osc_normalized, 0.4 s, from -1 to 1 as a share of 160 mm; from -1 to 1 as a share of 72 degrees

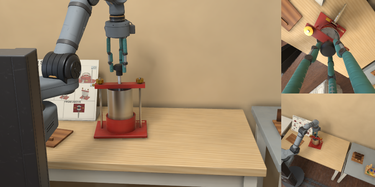R 561 -237 293, 1 -1 -100, 99 -16 1, 48. Base. Camera -1083 -497 723, 95 10 -31, 10 -100 -1

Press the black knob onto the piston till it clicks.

[-0.004, 0.000, -0.004, 0.000, 0.000, 0.000, 0.40, 0.000, 0.000, 0.000]
